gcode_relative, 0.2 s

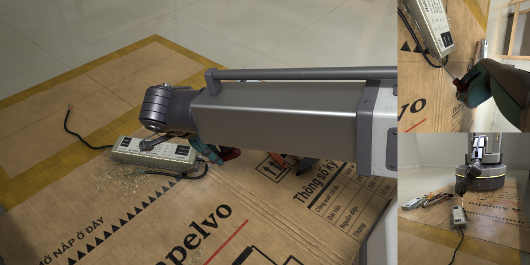R 641 36 106, -59 -23 -77, 59 -78 -22, 16, tips 14 30 122, 20 62 122, 4 60 123, -13 56 119, -27 57 107. Camera 325 434 655, 51 -53 -68, -72 -69 0

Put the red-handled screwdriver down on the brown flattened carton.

G91 G1 X1.2 Y1.0 Z-1.4 A0.0 B0.0 C0.0 S1.2
